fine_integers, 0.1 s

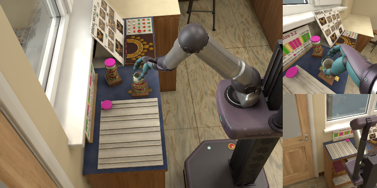R 508 -255 151, 57 7 -82, 21 -98 7, 55, tips 16 9 125, 23 78 125, 6 81 126, -10 41 62, -21 40 56. Base. Camera 451 798 1297, 3 -62 -78, -100 3 -6
50804,-25497,15149,29740,3484,9474,5497,1550,943,12476,2336,7754,12540,619,8125,12565,-974,4094,6168,-2098,4010,5601,0,0,0

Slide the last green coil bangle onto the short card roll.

50843,-25481,14806,29735,3481,9458,4049,1563,1198,12479,2340,7823,12536,621,7896,12539,-989,4134,6213,-2061,4013,5606,0,-2,0
